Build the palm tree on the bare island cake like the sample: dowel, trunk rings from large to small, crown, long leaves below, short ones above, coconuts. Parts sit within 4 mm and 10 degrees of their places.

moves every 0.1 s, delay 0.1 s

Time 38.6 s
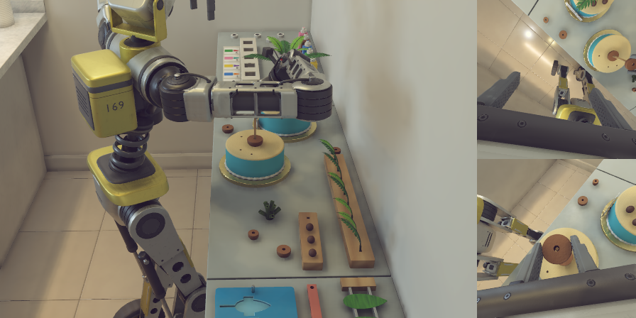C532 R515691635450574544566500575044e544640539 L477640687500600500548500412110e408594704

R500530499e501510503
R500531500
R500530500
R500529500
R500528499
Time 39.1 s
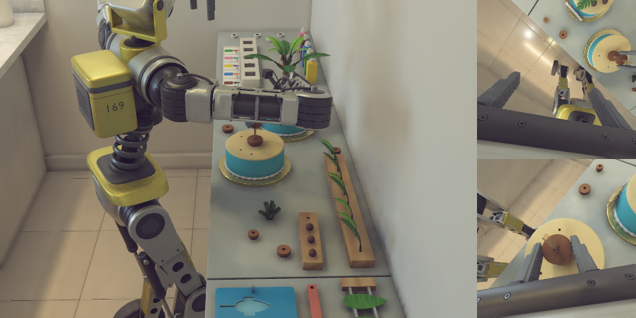C532 R515709635450574544566500575044e545649541 L477640687500600500548500412110e408594704

R500522499
R500514499
R500507499
hold
hold
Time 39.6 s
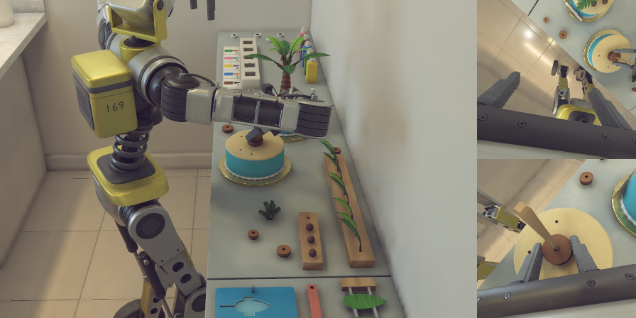C532 R515717635450574545566500575044e544653542 L477640687500600500548500412110e408594704

R500500499500500500513
hold
hold
hold
R501499500
R504494497
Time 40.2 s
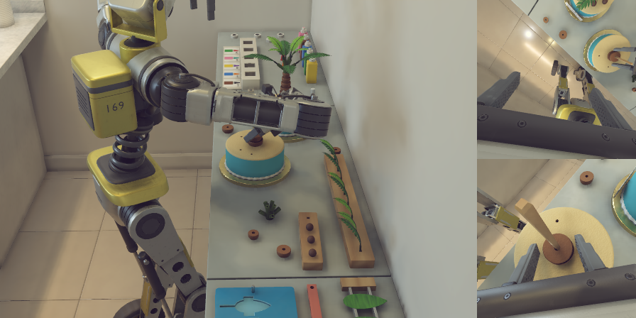C532 R515717635450574545566500575057e544653542 L477640687500600500548500412110e408594704

R509487493
R513480489
R512476488500501499500
R494473501499503499500e501480497 Le501500500
R474472517498506498500
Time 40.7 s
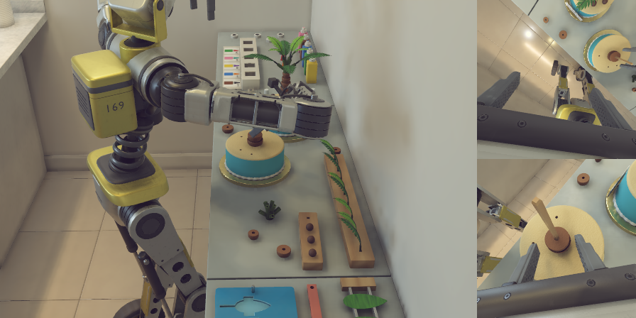C532 R519710630451575545567499574057e544649536 L477640687500600500548500412110e408594704

R462472527497508497500
R460472529497508498500
R461475532497508498500
R464480538497509498500
R468489545497509498500e487469561
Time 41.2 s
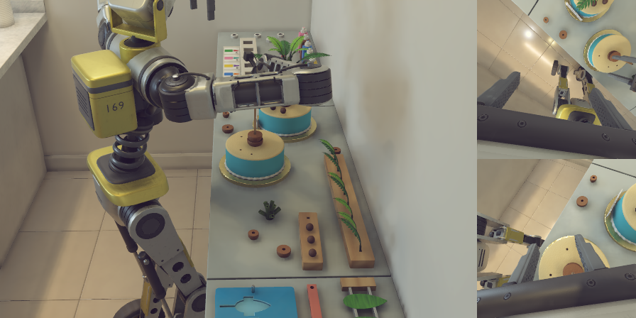C532 R502695644460579547576499565057e545633551 L477640686500600500548500412110e408594704

R474499549496509498500
R482514549496509498500
R490527546497510498500
R498539539497510498500
R504547533497509498500
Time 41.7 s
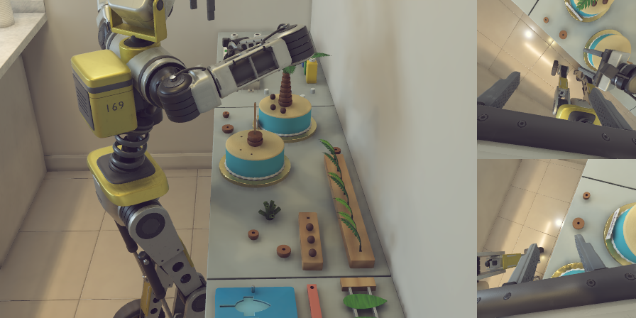C532 R490698669472584547586500552057e536625584 L477640687500600500548500412110e408594704

R508551530497509499500
R509551529497509499500
R508549527497508499500
R507545525497507498500
R506535519498506499500e486535513
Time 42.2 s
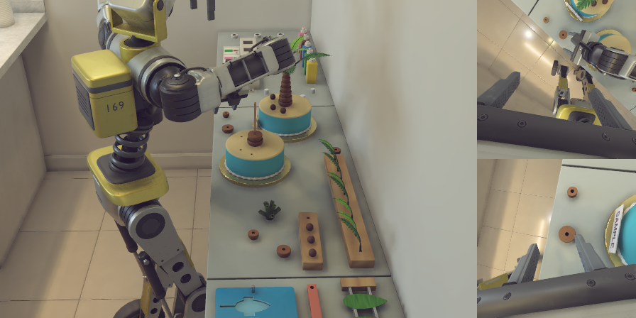C532 R493726687481587545593501537057e525645604 L477640687500600500548500412110e408594704

R505524512498505499500e491530506
R504513505
R502505501
hold
hold
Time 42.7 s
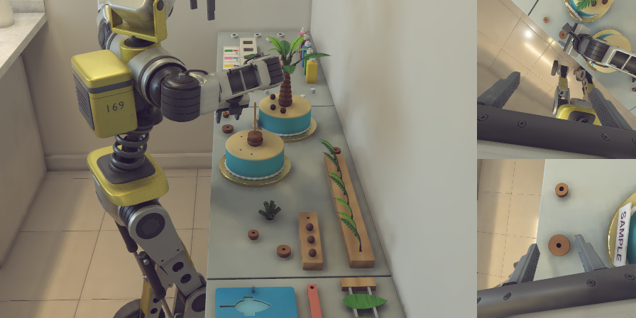C532 R494735691485589544595500532057e522653606 L477640687500600500548500412110e408594704

R500508501
R500515502501500500500e497516500
R500519501e498522496
R501517501501501500500
R500513500
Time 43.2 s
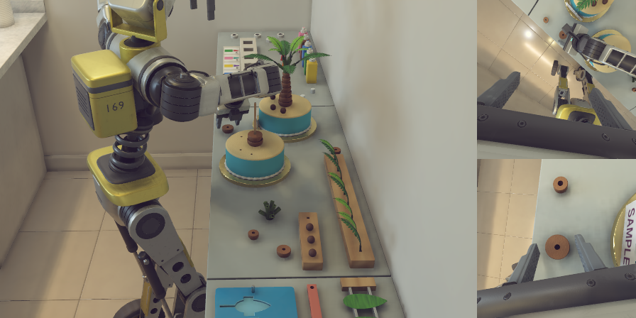C532 R494742692485588545595500531057e521660606 L477640687500600500548500412110e408594704

R500509500
hold
R500501500
hold
R500500500500500500482
hold
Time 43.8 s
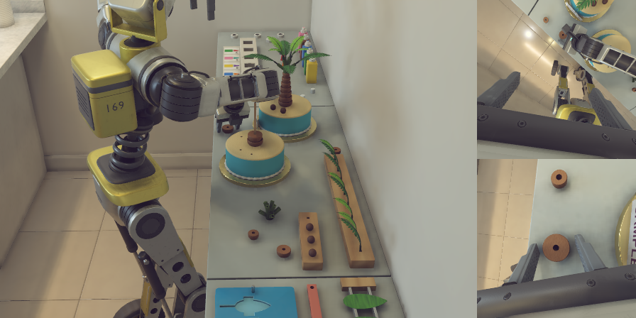C532 R494744692485588545595500531057e520662606 L477640687500600500548500412110e408594704

hold
hold
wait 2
R500492500
R500484500
R500479500
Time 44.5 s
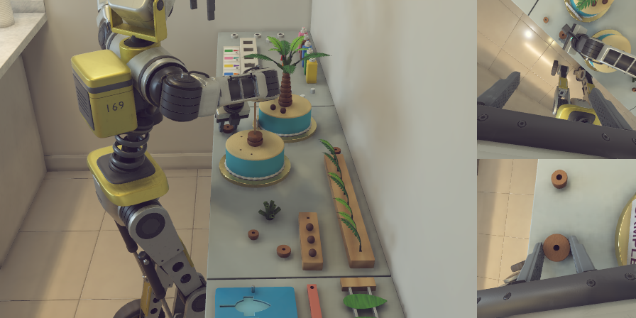C532 R494742692485588545595500531040e521660606 L477640687500600500548500412110e408594704

R499479499500501500500
R496479489500508500500
R492479477499516500500
R489477468499522500500e514478488
R488474463499526500500e514486486
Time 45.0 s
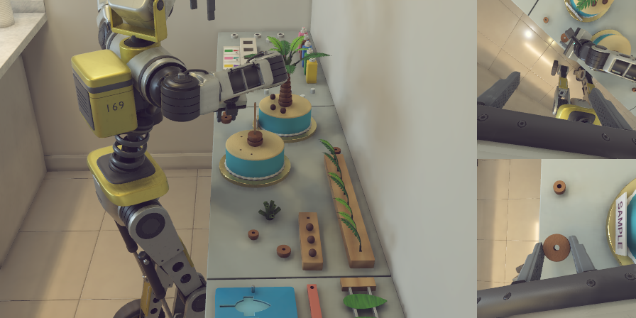C532 R492730685493588546599499516040e526648602 L477640687500600500548500412110e408594704

R490469460500529501500e513487487
R493466458500530500500e509484489
R498465456500531500500e506481491
R504465455500531500500e505480491
R512465456499531500500e507480488
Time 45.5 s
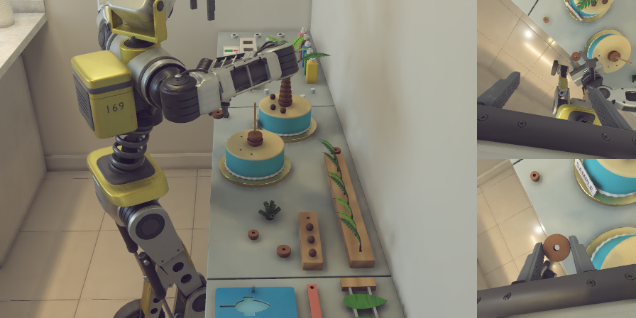C532 R488713663518588544593500463040e532638596 L477640687500600500548500412110e408595704

R518465457499532500500e507480486
R525466459499532500500e509481481
R531467461499531500500e509476476
R534470465499530500500e509474473
R534473469498528501500e508479472
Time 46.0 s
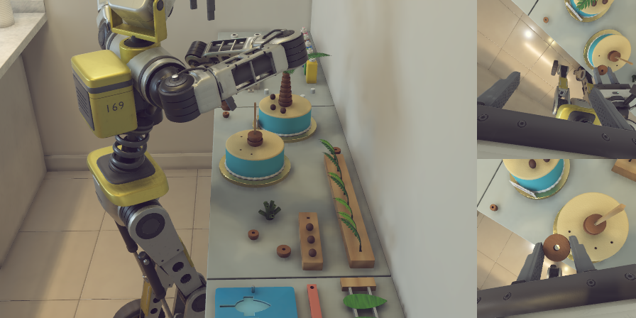C532 R500694641539588528558500419040e536626584 L477640687500600500548500412110e408594704

R528479476498522501500
R520485484499515500500
R511493492499508500500
R504497497
hold
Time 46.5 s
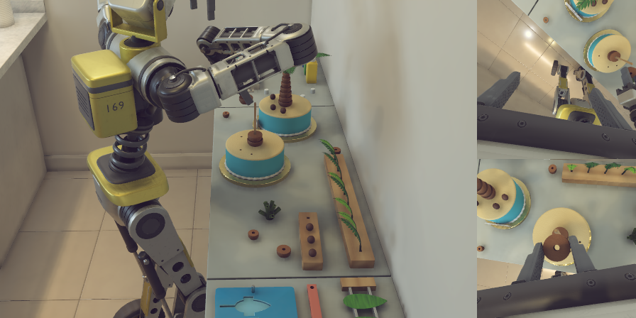C532 R511686632544588515532500405040e538622576 L477640687500600500548500412110e408594704

hold
R506501503500501499500
R512501505
R514501505500501499500
R513501505501501499500
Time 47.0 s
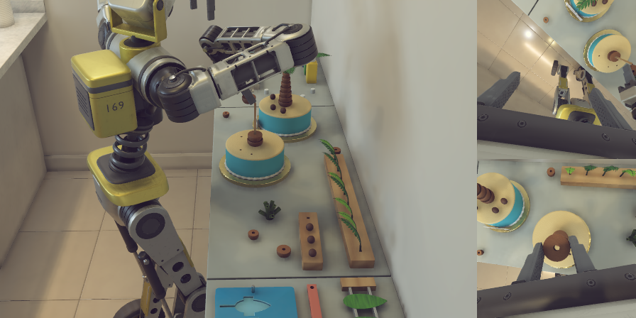C532 R514686633545588514531499405040e539623575 L477640687500600500548500412110e408594704

R508503503
R503505501
R500507500
R500509500
R500515500
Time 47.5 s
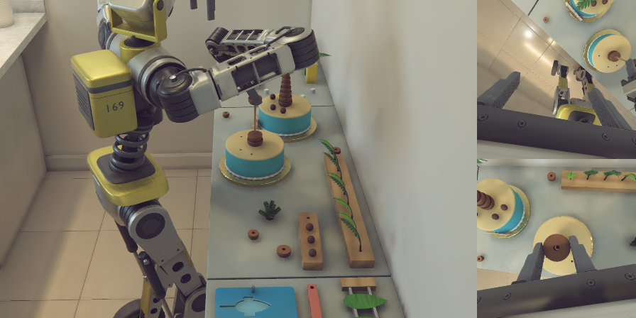C532 R517688634546588515530500405040e540624574 L477640687500600500548500412110e408594704

R500521500
R499525500
R499527500
R500527500
R500527499e500513506
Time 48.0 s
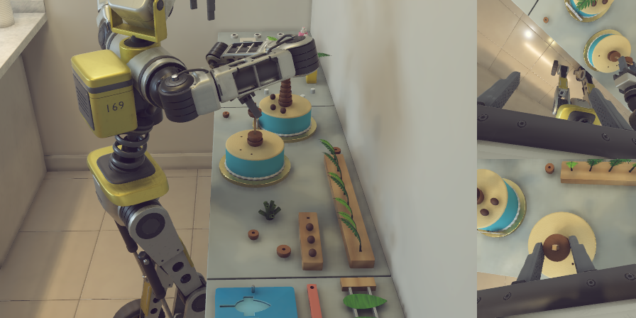C532 R517701634546588514530500405040e540633577 L477640687500600500548500412110e408594704

R500527499
R500525500
R500518500
R500511500
R500505500
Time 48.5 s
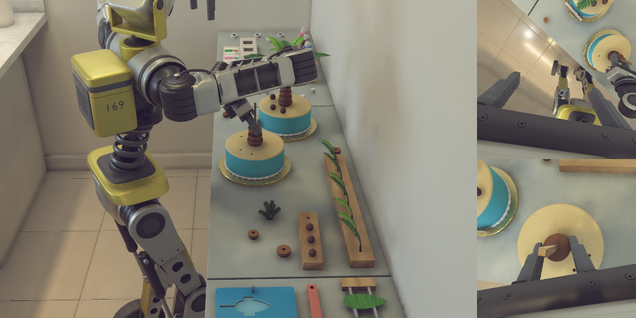C532 R517713634546587514530500405040e540639580 L477640687500600500548500412110e408594705

hold
hold
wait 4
R500500500500500500513
hold
hold
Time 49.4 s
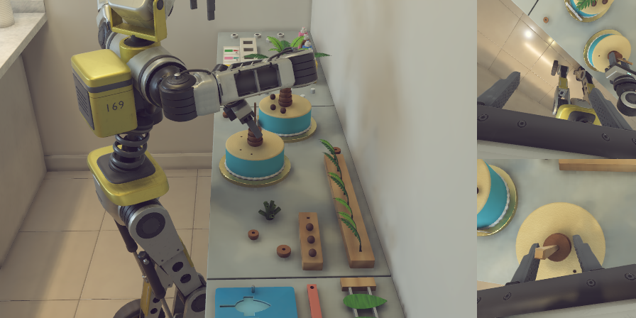C532 R517714634546588514530500405053e540639580 L477640687500600500548500412110e408594705

hold
R498496500
R494489499
R490481497
R486474495
R491481483500507500500e499487498
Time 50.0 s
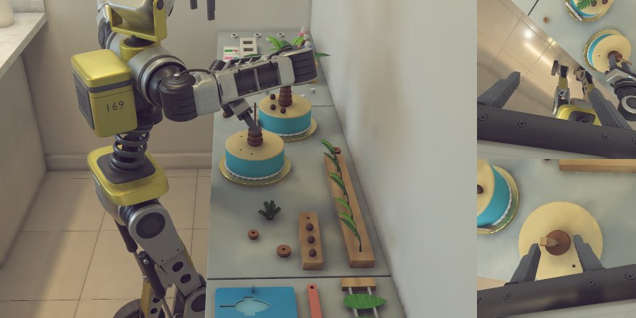C532 R514708633546588515530500405053e540635580 L477640687500600500548500412110e408594705

R503499464499519500500
R513512449499529500500
R515517442500533500500
R514518441500534500500
R513518441500533500500e510514460
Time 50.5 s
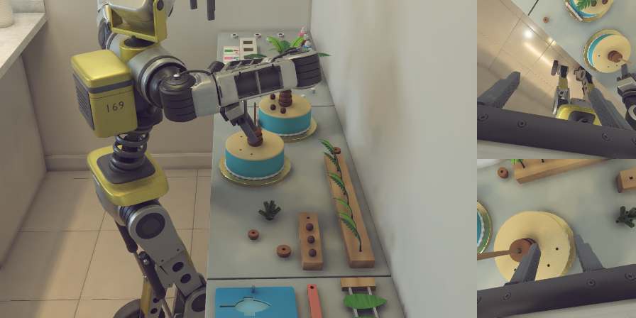C532 R517710610548588494488500401053e544640568 L477640687500600500548500412110e408594704

R513517442500532500500e507510456
R513517442500531501500
R512517443499528501500
R512517444499525500500e494516437
R512517444500523500500e486514432
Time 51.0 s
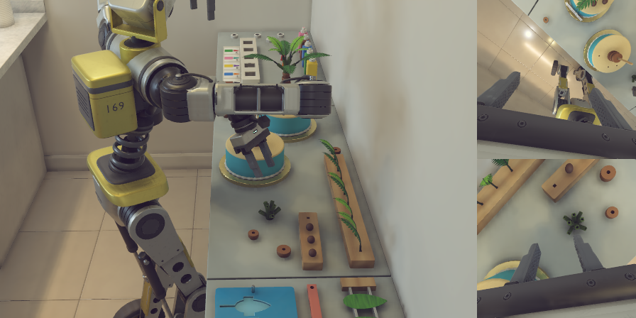C532 R523719579536588469436499423053e544647538 L477640687500600500548500412110e408594704

R512517444500521500500e479509433
R512517445500518500500e471508435
R513517445500517500500e463508437
R512516446500517500500e459505443
R512516448500516499500e462498455
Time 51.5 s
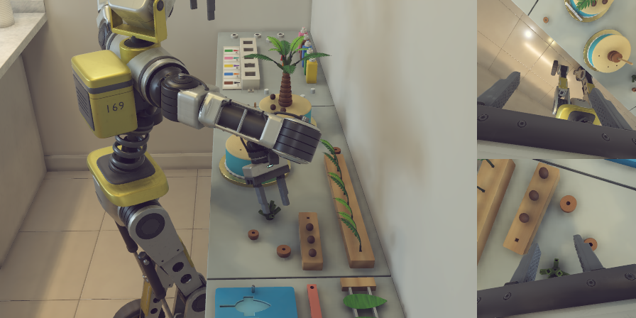C532 R529727552524588460414499448053e532651509 L477640687500600500548500412110e408594704

R510513456499513499500
R508509469500510500500
R504505482500506500500
hold
R500500499
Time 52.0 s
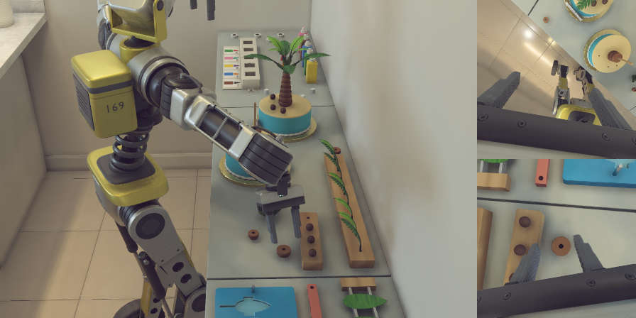C532 R533734531515588455405500468053e517649494 L477640686500600500548500412110e408594704

hold
hold
R498504501
R496509502501500500500
R497517501
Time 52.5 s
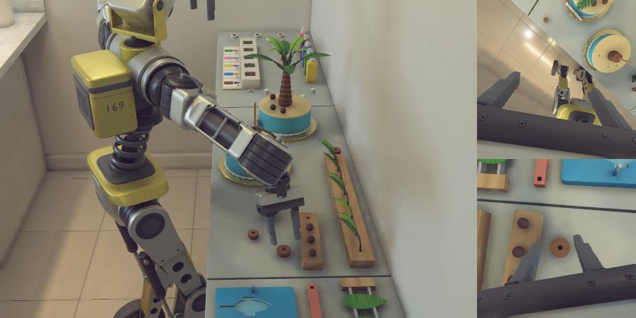C532 R532735531515588455405500468053e517650494 L477640687500600500548500412110e408594704

R499523500
R500520500
R500512500
R500505500
R500502501
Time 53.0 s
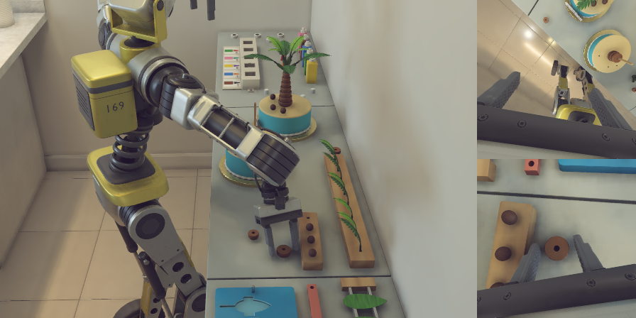C532 R532744531515588456405500468053e521652498 L477640687500600500548500412110e408594704

hold
R500500500
R500500499500501500481
hold
R500500500500500500500
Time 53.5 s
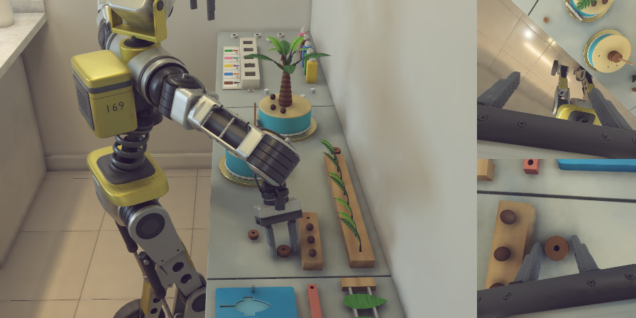C532 R532744531514588456405500469036e521652498 L477640687500600500548500412110e408594704

hold
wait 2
R500492500
R500483500
R500479500
R500478502
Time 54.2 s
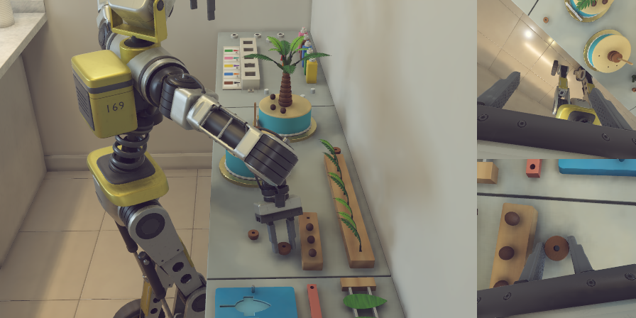C532 R532739531515588456405500469036e518650495 L477640687500600500548500412110e408594704

R502475510500497500500
R504471520500494500500
R506463528499491500500
R507456534499489500500
R507454536500489500500
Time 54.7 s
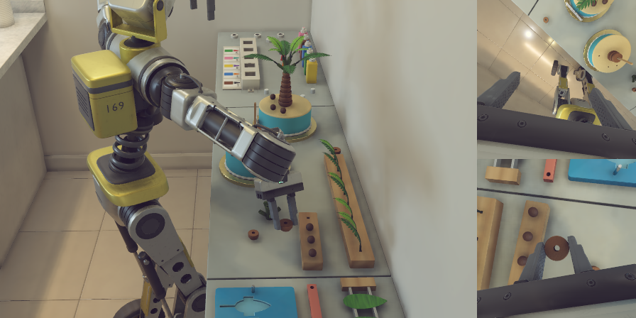C532 R534722541519588457409500459036e521648498 L477640687500600500548500412110e408594704

R507454536500489500500
R507453536500488500500
R507454537500488500500
R506457541500487501500e524481534
R503462545500485501500e522466542
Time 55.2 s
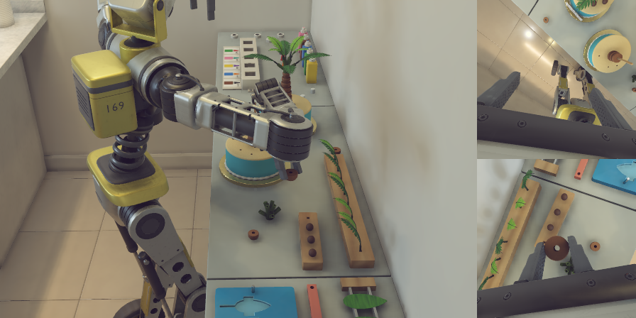C532 R537700558527588462419500442036e531644508 L477640687500600500548500412110e408594704

R499470551500481500500e519456549
R495479555500478499500e513454553
R491488558500477500500e510466556
R487496558500475500500e507482557
R482500559500473501500e505490555
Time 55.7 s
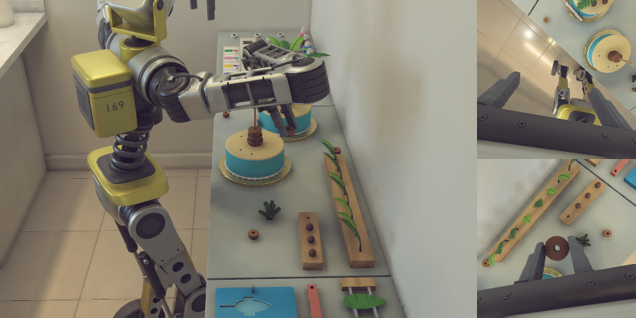C532 R536685586539588473444499417036e540624534 L477640687500600500548500412110e408594704

R477501557501471501500
R472501555501469500500
R467501552501468500500
R465501549501469501500
R466500544501471501500
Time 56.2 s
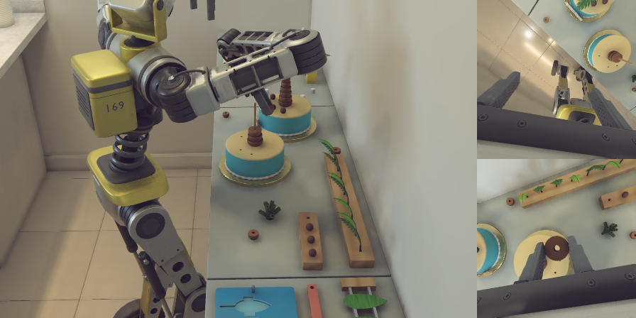C532 R522685619547588500502499400036e540620567 L477640687500600500548500412110e408594704

R473500533500477500500
R482501522500485500500e495499517
R492500511501492500500e497498507
R498500503e499498500
hold
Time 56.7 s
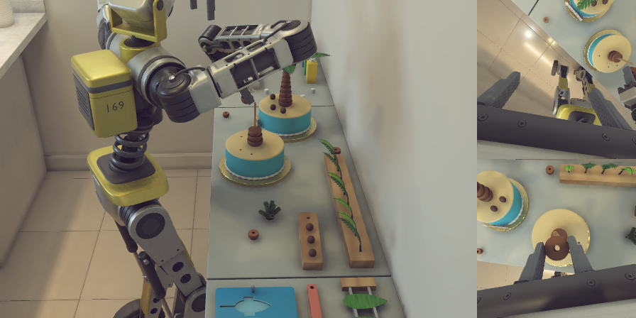C532 R511685632545588514532499405036e538620576 L477640687500600500548500412110e408594704

hold
R506499502500501501500
R512500504
R514501504500501500500
R513501504
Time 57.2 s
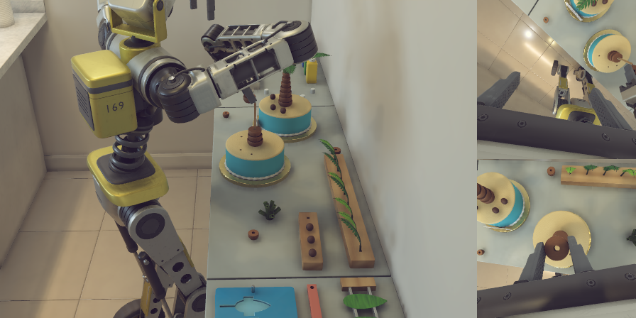C532 R515686633544589514531500405036e539621574 L477640687500600500548500412110e408594704

R508503503
R503505501
R500507500
R499509500501500500500
R499517499
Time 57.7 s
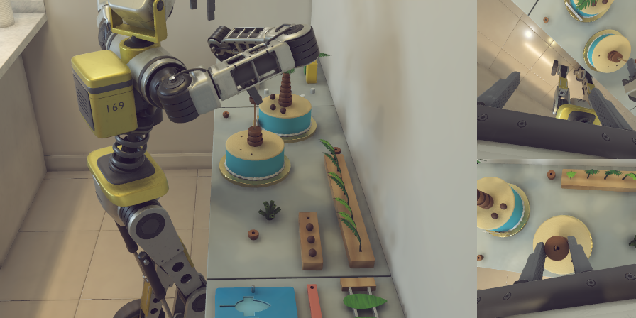C532 R518688634544589514531499405036e539622573 L477640687500600500548500412110e408594704

R500524499
R500528500
R500528500
R500528500
R500526500e500513507
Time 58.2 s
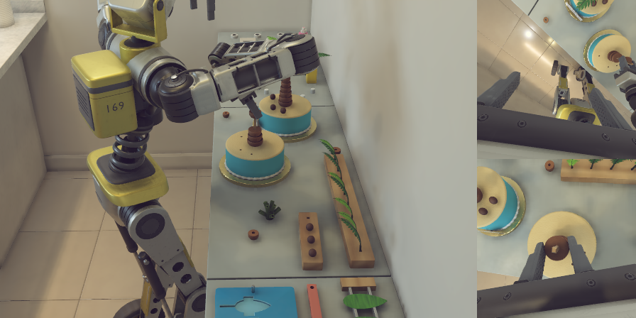C532 R517701634544588515531500405036e540631577 L477640687500600500548500412110e408594704

R500520499
R500513499
hold
R500502499
hold
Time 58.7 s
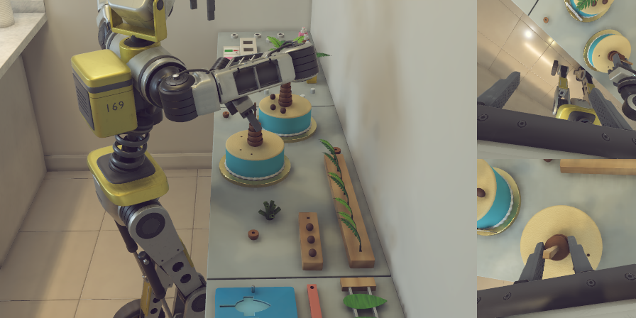C532 R517709634544588515531501405036e540634578 L477640687500600500548500412110e408594704

hold
R500500499499500500513
hold
hold
hold
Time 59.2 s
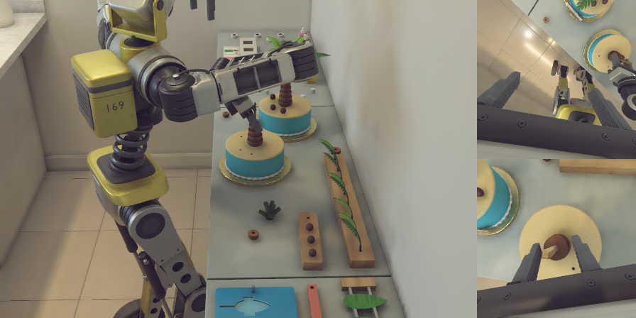C532 R517709634544589514531500405049e540635578 L477640686500600500548500412110e408594704

R500498501
R497492500
R493485498
R488477496
R486470495
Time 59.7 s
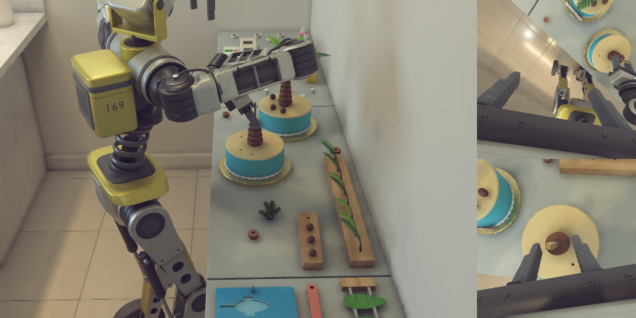C532 R515705633544589514531500405049e540633578 L477640687500600500548500412110e408594704

R491465497
R497463499e496477493
R500470500e497480493
R500480500
R500490500
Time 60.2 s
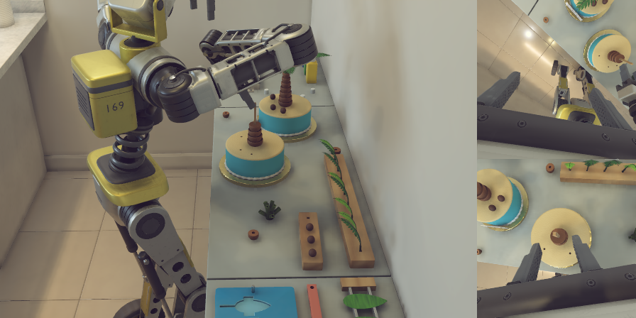C532 R512687632544589514531500405049e538621576 L477640686500600500548500412110e408594704

hold
hold
R501500501
hold
R500500500
Re504513500
